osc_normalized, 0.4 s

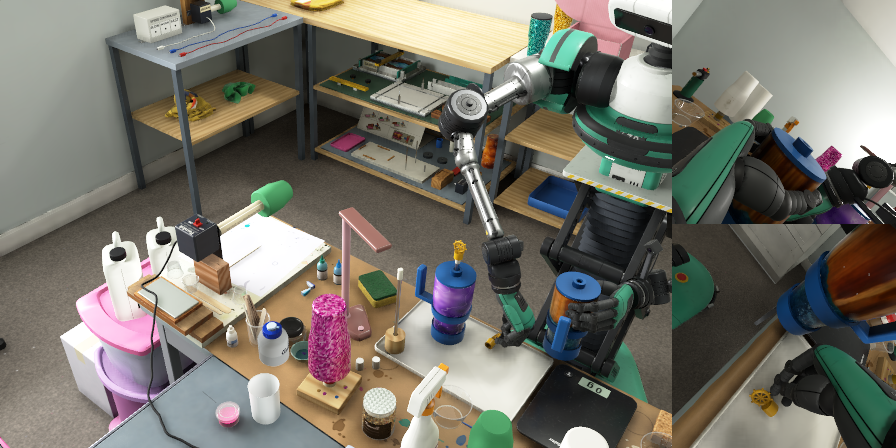R 506 -55 36, 19 -28 -94, -8 95 -30, 0, tips 15 58 121, 25 49 123, 5 44 120, -10 44 55, -22 43 49. L 452 49 178, 50 -86 -5, -85 -48 -23, 69, tips 36 -6 123, 20 -93 124, 3 -89 125, -14 -86 122, -29 -85 109. Base. Camera 1502 286 1051, -63 -51 -58, -63 78 0

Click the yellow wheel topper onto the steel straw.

[0.000, 0.000, 0.000, 0.000, 0.000, 0.000, 1.00, -0.001, -0.011, 0.001, 0.013, 0.013, 0.004, 0.000, 0.000, 0.000, 0.001, -0.020, 0.051, 0.006, -0.019, 0.042, 0.000, 0.000, 0.000, 0.000, 0.000, 0.000, -0.14, 0.000, 0.000, 0.000, 0.000, 0.000, 0.000, 0.000, 0.000, 0.000, 0.000, 0.000, 0.000, 0.000, 0.000, 0.000, 0.000, 0.000, 0.000]
